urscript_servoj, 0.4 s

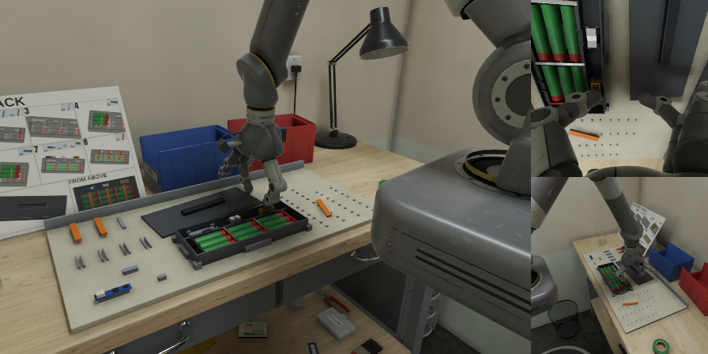R joints -4 35 -3 117 -5 29 0, 550 12 53, 6 -1 -100, 99 -13 6, 59, tips 0 -41 165, 30 122 159, 0 41 169, -30 124 157. Torso joints 835. Base. Camera -79 515 436, 71 -59 -39, -64 -77 1
servoj([-0.0707, 0.6098, -0.0483, 2.0372, -0.0876, 0.5097, -0.0081])
rq_move(156)
set_thumb([0.000, -0.041, 0.165])
set_index([0.030, 0.122, 0.159])
set_middle([0.000, 0.041, 0.169])
set_ring([-0.030, 0.124, 0.157])
set_torso([0.835])
set_base([0.000, 0.000, 0.0000])

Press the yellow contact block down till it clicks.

servoj([-0.0774, 0.5994, -0.0524, 2.0504, -0.0847, 0.4886, 0.0034])
rq_move(152)
set_thumb([0.000, -0.043, 0.167])
set_index([0.030, 0.125, 0.156])
set_torso([0.834])
set_base([0.000, 0.000, 0.0003])
